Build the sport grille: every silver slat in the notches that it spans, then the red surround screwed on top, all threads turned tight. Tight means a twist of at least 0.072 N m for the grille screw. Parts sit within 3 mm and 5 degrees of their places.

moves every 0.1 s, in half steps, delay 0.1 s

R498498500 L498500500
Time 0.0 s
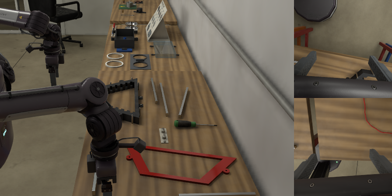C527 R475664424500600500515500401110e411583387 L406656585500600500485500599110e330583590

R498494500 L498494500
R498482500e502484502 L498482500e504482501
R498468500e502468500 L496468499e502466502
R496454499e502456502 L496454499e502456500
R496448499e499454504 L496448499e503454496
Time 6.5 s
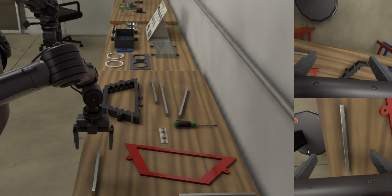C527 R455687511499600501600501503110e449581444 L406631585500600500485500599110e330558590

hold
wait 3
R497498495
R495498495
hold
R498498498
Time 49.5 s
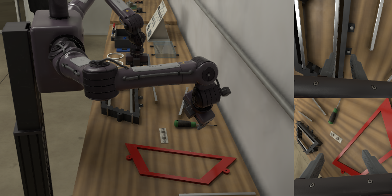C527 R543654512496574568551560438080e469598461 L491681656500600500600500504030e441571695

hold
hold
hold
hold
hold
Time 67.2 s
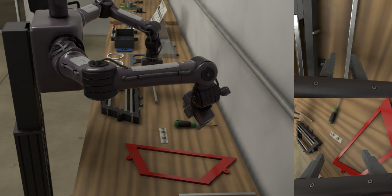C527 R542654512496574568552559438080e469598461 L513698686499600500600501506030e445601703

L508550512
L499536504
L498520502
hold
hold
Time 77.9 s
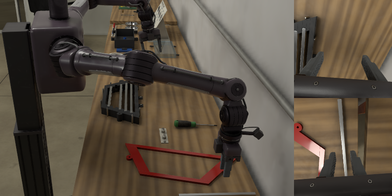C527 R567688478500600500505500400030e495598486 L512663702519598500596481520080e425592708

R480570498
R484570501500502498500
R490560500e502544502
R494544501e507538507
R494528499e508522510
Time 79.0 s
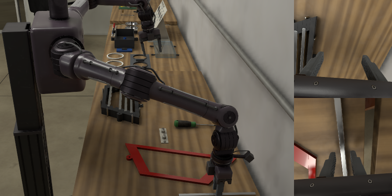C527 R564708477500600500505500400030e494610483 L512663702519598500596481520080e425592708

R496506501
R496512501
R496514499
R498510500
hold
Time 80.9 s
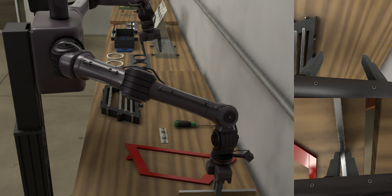C527 R563707478500600500505500400011e493610482 L513663701519598500596481520080e425592708

R472436556500486500500
R459454579500478502500
R455472593500472502500e488476489
R454486597500470500500
R454492597500472500500
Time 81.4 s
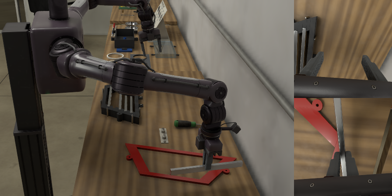C527 R555694497500600500523500403011e488602476 L512663702519598500596481520080e425592708

R452496596500472500500
R454496597502472500500
R454496597502472500500e520490524
R453496599500470502500
R454496597500470502500
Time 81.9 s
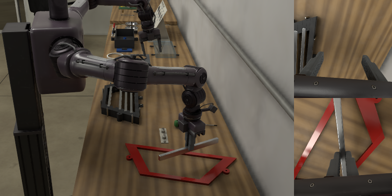C527 R543693524501600500548499412011e489600477 L512663702519598500596481520080e425592708

R452498596502472500500
R452498594502472500500
R454496595500472500500
R454496597500472500500e536492564
R454496597502472500500e532490564
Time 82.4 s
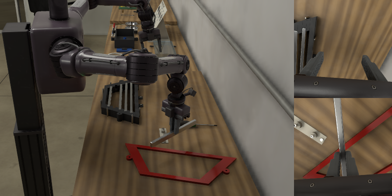C527 R530693551500600499571499429011e496599488 L512663702519598500596481520080e425592708

R454496595502470500500e530482575
R454496595500470500500e528478585
R454496595500472500500e523484586
R454496595502472500500e519496588
R455496593502472500500e513498584
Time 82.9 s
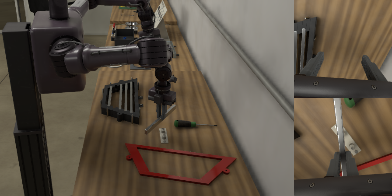C527 R518692578500600500587500451011e504594509 L512663702519598500596481520080e425592708

R455496593500472500500
R454496595500472498500
R454496595502470498500
R455496591502472500500
R462496578500480500500e485500583
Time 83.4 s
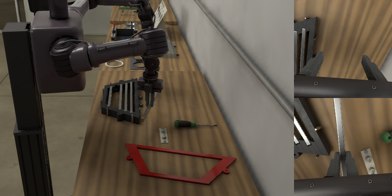C527 R506691605500600500597500477011e506595534 L512663702519598500596481520080e425592708

R470496557500486500500e485498564
R484496529e491500535
R494498507
hold
hold
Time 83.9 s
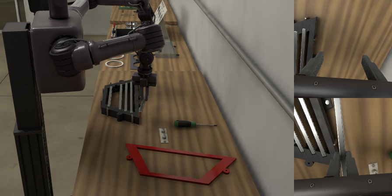C527 R501691616500600500599500486011e504594547 L512663702519598500596481520080e425591708

hold
hold
R499498496
hold
hold
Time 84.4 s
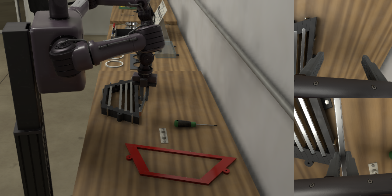C527 R501691616500600500599500486011e504595547 L512663702519598500596481520080e425592708

hold
hold
R498498498
B498503503
B491512510
B482524519
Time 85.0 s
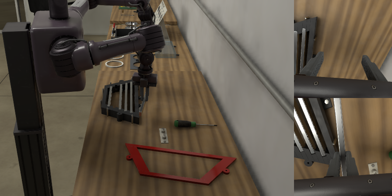C527 R501691616500600500599500486011e503594547 L512663702519598500596481520080e425592709

B473535528
B467542534
B466544537
B468541534
B473535529
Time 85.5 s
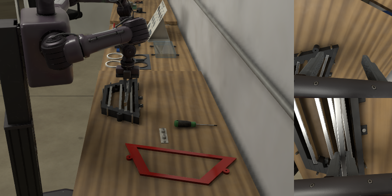C527 R477691642500600500600500497011e488594573 L478663729520598502593481531080e391592725

B481525520
B491512510
hold
hold
hold
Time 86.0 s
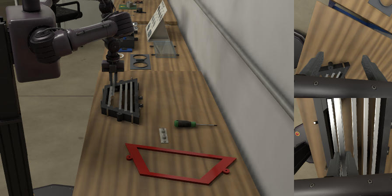C527 R462691656500600500600500503011e477595587 L458663742519598503591481536080e372591733

hold
hold
hold
hold
hold
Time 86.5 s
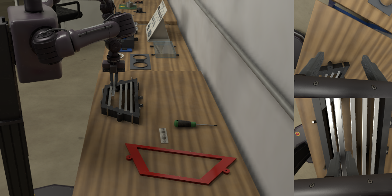C527 R462691656500600500600500503011e477594588 L458663743519598503591481537080e371592733

hold
hold
R498508500501500494500
R498518500504500489500
R500528500505500485500
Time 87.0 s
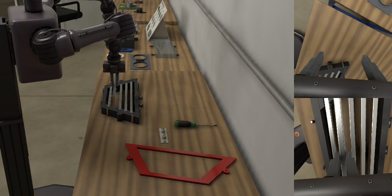C527 R463692655502600500600498503011e477595588 L459663742519598503591481536080e372592733

R506532499505500485500
R505528497504500491500
R503520496501500496500
R500508498500500498500
hold
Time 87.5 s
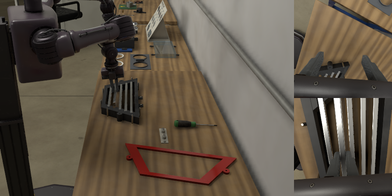C527 R464700656512599503599488503011e476598590 L458663742519598503591481536080e372592733

hold
hold
R499500496
R498504498
R496506497
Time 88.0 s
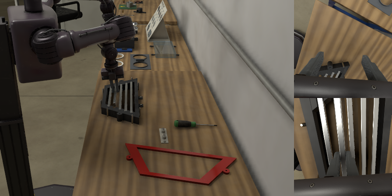C527 R464700656512599504599488503011e476598590 L458663742519598503591481536080e372592733

R495506495
R497506493
R500504492
R500502492
R500502492498500500500
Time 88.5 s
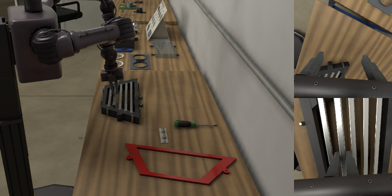C527 R463702655512599503599488503011e476600590 L458663742519598503591481536080e372592733

R499504496494500499500
R497504495
R495500497
R495500497498498502500
R494500499497500504500
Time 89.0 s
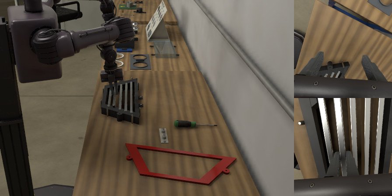C527 R463703655512599501599488503011e476600592 L458663742519598503591481536080e372592733

R498500498498500510500
R498502498501500516500
R500506498501500515500
R500508498500500510500
R500508498
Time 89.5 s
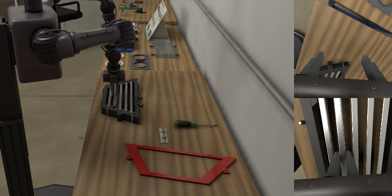C527 R463704655502600500600498504011e477602590 L458663742519598503591481536080e372592733

R498508498500502502500
R498508498
R498508498
R498508498
R498506498
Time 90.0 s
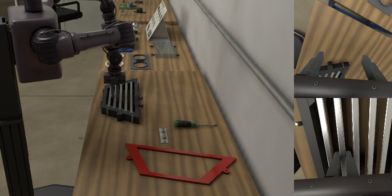C527 R463707655500600499600500503011e477604590 L458663742519598503591481536080e372592733

hold
hold
R498498498
hold
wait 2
R498498498500500500510
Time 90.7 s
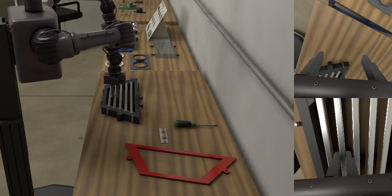C527 R463707655500600499600500503011e477604591 L458663742519598503591481536080e372592733

R498498498500500500504
hold
hold
hold
R500486498
R499468496502500500521
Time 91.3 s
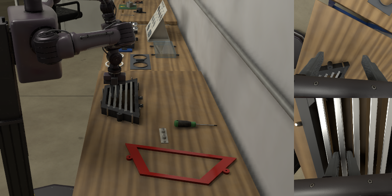C527 R463707655500600499600500503015e477604591 L458663742519598503591481536080e372592733

R508452479502494500500
R525444456500484500500
R542452435500478500500
R551472419500474500500e522468423
R557486412500470500500e516470424
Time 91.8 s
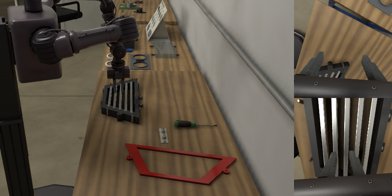C527 R470695645500600500599500516033e481597580 L458663742519598503591481536080e372592733

R557494412500470500500
R554498413500472500500
R554500413500472500500
R554498413500470500500
R555498411500470500500e493484433
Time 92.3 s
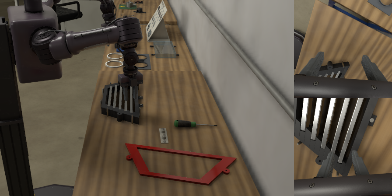C527 R486694621500600501590500543036e484591556 L458663742519598503591481536080e372592733

R557498412498470500500
R556500414500470500500
R557500412500472500500e490514431
R557498412500472498500e488528430
R557500412500470498500e486524440
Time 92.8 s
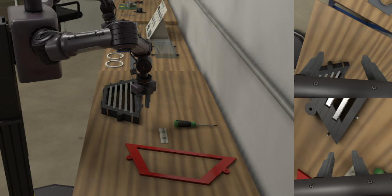C527 R501694597500600500575500566036e481589536 L458663742519598503591481536080e372592733

R555500411498470500500e484516448
R555498411498470500500e484516456
R554498413500470500500e485516462
R556500414500470500500e487506473
R556500414500470498500e490508480
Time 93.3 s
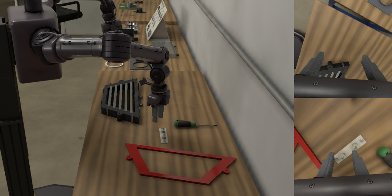C527 R517694573499600500553500585036e475594520 L458663742519598503591481536080e372592733

R556500414500470498500e492518480
R554504413498470500500e498516491
R554516417498470500500e504520501
R553530421500472498500e509526508
R537548438500478498500e512534513
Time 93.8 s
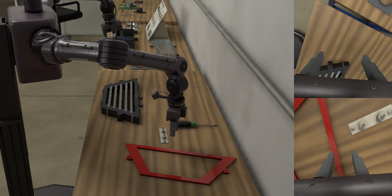C527 R533697550499600500528500596036e473598515 L458663742519598503591481536080e372592733

R519562465e513540515
R507558487
R501542496
R498522500
hold
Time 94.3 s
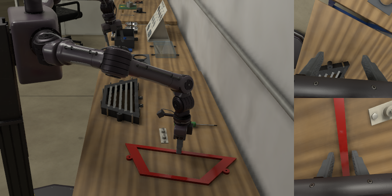C527 R537711543500600500521500598036e475606517 L459663742519598504591481536080e372592733

hold
hold
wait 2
R498498502
hold
hold
